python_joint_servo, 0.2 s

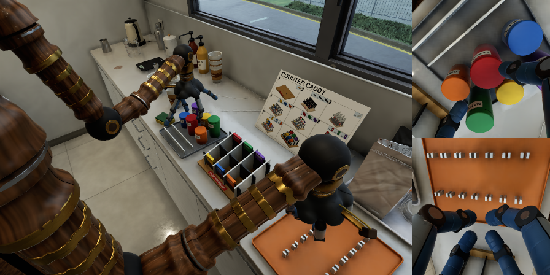R joints -27 -5 38 118 7 -100 -144, 549 -331 1056, 25 2 -97, -68 71 -16, 25, tips 0 -23 179, 22 0 178, 0 22 178, -23 0 178. L joints -25 10 45 99 -7 -105 -106, 575 369 998, 0 0 -100, -11 99 0, 70, tips 0 46 179, 143 0 160, 0 -43 179, -144 0 158. Torso joints 668. Base. Camera 174 -486 1641, 36 67 -65, 84 -54 -9
right.servo_j([-0.463, -0.082, 0.663, 2.064, 0.122, -1.746, -2.507])
right.gripper.move(0.025)
right.move_thumb(0.000, -0.023, 0.179)
right.move_index(0.022, 0.000, 0.178)
right.move_middle(0.000, 0.022, 0.178)
right.move_ring(-0.023, 0.000, 0.178)
left.servo_j([-0.441, 0.173, 0.793, 1.725, -0.127, -1.838, -1.843])
left.gripper.move(0.070)
left.move_thumb(0.000, 0.046, 0.179)
left.move_index(0.143, 0.000, 0.160)
left.move_middle(0.000, -0.043, 0.179)
left.move_ring(-0.144, 0.000, 0.158)
torso.move(0.668)
base.move(0.000, 0.000, 0.000)

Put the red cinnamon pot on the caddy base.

right.move_thumb(0.000, -0.023, 0.178)
right.move_ring(-0.022, 0.000, 0.178)
left.servo_j([-0.403, 0.175, 0.786, 1.718, -0.127, -1.834, -1.971])
left.move_thumb(0.000, 0.045, 0.179)
left.move_index(0.146, 0.000, 0.157)
left.move_ring(-0.146, 0.000, 0.157)
